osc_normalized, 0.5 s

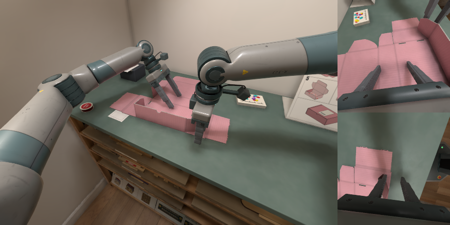R 492 -20 35, 9 -2 -100, -98 20 -10, 50. L 705 110 19, -12 -57 -81, -98 20 0, 95. Base. Head 12 40. Camera 135 18 423, 75 16 -65, 21 -98 0

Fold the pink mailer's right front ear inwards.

[0.142, 0.179, 0.092, 0.024, 0.129, 0.000, 0.04, 0.000, 0.000, 0.000, 0.000, 0.000, 0.000, -0.48, 0.000, 0.000, 0.000, 0.000, 0.000]
